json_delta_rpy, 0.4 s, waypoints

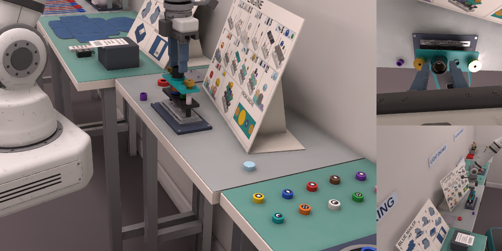R 472 36 133, 1 0 -100, -14 -99 0, 37. Base. Camera -191 -827 481, 57 70 -42, 78 -62 2

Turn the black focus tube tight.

{"arm": {"position": {"x": 0.0, "y": 0.2, "z": -0.4}, "rotation": {"roll": 0.0, "pitch": 0.0, "yaw": -0.1}, "grip": 0.22}, "base": {"forward": -0.1, "left": 0.0, "turn_left": 0.0}}
